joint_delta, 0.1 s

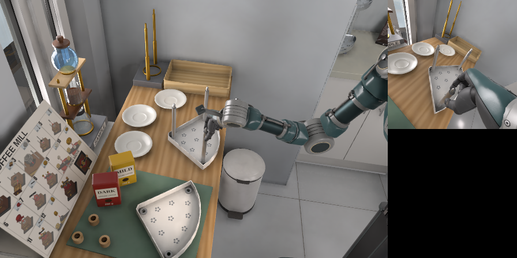R joints 18 7 -9 99 -28 -102 87, 551 -249 166, 25 3 -97, 10 -99 -1, 12, tips 16 27 124, 15 66 125, 6 43 68, -10 41 60, -22 40 55. Torso joints 895. Base. Camera 603 607 993, 0 -73 -69, -100 -4 5

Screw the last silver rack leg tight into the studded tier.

R447610503573702632323499t500500500i500500500m500500502r500500503l500500502 B500500500
